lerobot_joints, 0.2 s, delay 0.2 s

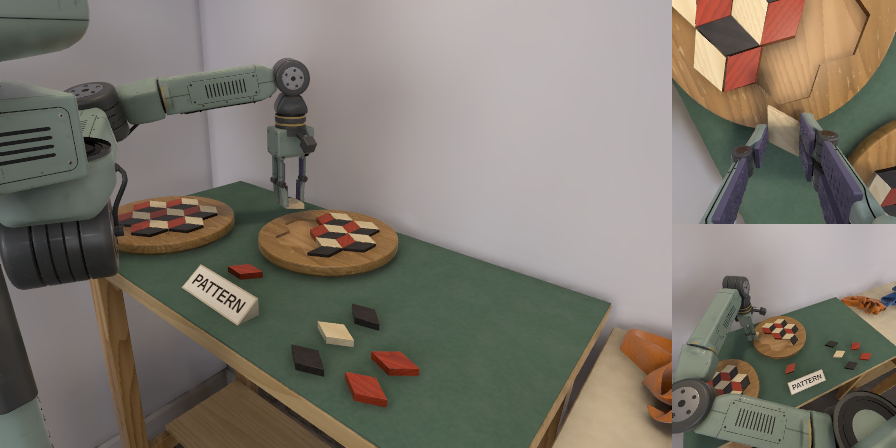R joints -61 102 80 97 77 99 70, 726 104 934, 0 1 -100, -95 30 0, 33. Torso joints 615. Base. Camera 21 -563 1270, 73 56 -38, 62 -79 3
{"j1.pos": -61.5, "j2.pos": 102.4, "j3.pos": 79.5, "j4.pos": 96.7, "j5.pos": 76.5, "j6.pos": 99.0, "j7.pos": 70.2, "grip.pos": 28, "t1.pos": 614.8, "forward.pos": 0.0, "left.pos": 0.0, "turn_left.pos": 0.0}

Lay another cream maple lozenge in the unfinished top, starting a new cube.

{"j1.pos": -57.1, "j2.pos": 101.9, "j3.pos": 79.1, "j4.pos": 99.5, "j5.pos": 76.3, "j6.pos": 98.7, "j7.pos": 75.6, "grip.pos": 21, "t1.pos": 614.8, "forward.pos": -0.2, "left.pos": -0.2, "turn_left.pos": 0.0}
